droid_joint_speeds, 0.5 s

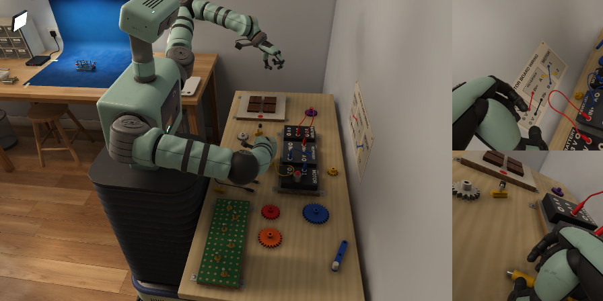R joints 85 20 -99 86 82 -26 41, 393 138 22, -27 15 -95, 48 88 0, 15, tips 14 20 91, 14 58 91, 5 37 62. L joints 79 122 -71 130 124 -32 1, 417 334 322, 25 -14 -96, -83 47 -29, 14, tips 14 -21 91, 14 -59 92, 5 -36 63. Torso joints 258. Base. Camera 460 -849 907, -17 75 -64, 98 17 -6

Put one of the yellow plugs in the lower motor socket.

[-0.03, -0.02, -0.06, -0.07, 0.04, 0.08, -0.11, 0.82, 0.000, 0.000, 0.000, 0.000, 0.000, 0.000, 0.000, 0.000, 0.000, 0.00, 0.00, 0.00, 0.00, -0.01, 0.00, 0.00, 0.82, 0.000, 0.000, 0.000, 0.000, 0.000, 0.000, 0.000, 0.000, 0.000, 0.001, 0.000, 0.000, 0.000]
